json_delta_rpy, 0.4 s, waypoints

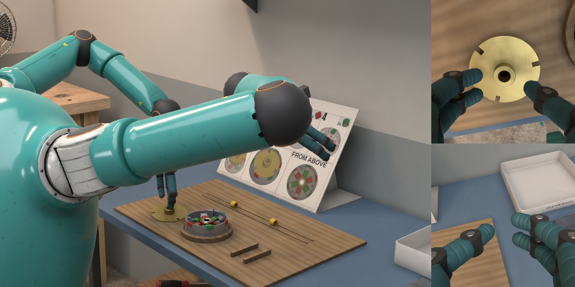R 565 -280 276, 78 -18 -60, -22 -97 1, 17, tips 0 -18 145, 12 16 146, -12 17 146. L 464 139 61, 9 12 -99, -37 -92 -15, 42, tips 0 30 146, 12 -29 147, -12 -29 147. Base. Camera -402 -1140 674, 60 75 -29, 78 -62 0

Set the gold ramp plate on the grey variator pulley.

{"right": {"position": {"x": 5.6, "y": -18.1, "z": 9.7}, "rotation": {"roll": -0.2, "pitch": -1.8, "yaw": 1.5}, "grip": 0.14, "thumb": {"thumb_x": 0.0, "thumb_y": 0.2, "thumb_z": -0.1}, "index": {"index_x": 0.0, "index_y": -0.4, "index_z": 0.0}, "middle": {"middle_x": 0.0, "middle_y": 0.1, "middle_z": -0.1}}, "left": {"position": {"x": 0.6, "y": 0.8, "z": -0.2}, "rotation": {"roll": -0.1, "pitch": 0.3, "yaw": 0.1}, "thumb": {"thumb_x": 0.0, "thumb_y": -0.6, "thumb_z": -0.1}, "index": {"index_x": 0.0, "index_y": -0.1, "index_z": -0.1}, "middle": {"middle_x": 0.0, "middle_y": -0.1, "middle_z": -0.1}}, "base": {"forward": -0.1, "left": 0.0, "turn_left": 0.0}}
